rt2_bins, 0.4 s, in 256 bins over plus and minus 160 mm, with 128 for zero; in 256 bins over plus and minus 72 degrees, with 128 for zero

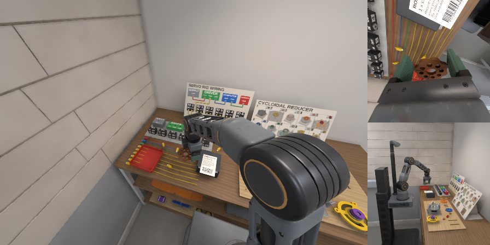R 383 267 174, -1 -1 -100, -83 -56 2, 74. Base. Head 18 42. Camera 20 192 697, 71 23 -67, 31 -95 0

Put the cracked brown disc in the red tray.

0 121 211 128 128 127 126 61 128 128 128 128 128
